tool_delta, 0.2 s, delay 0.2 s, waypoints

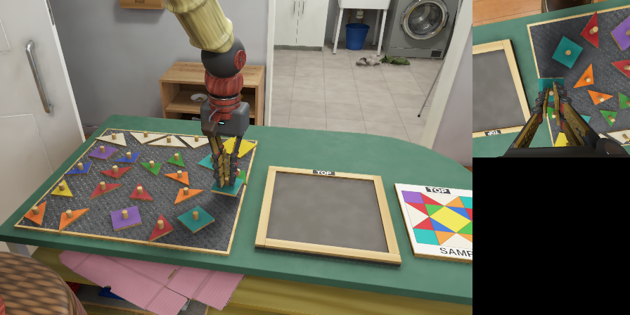R -26 501 689, 0 100 1, -96 0 29, 10. Camera 1430, -1 55 84, 100 1 0

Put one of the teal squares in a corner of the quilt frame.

R518390490500501501498
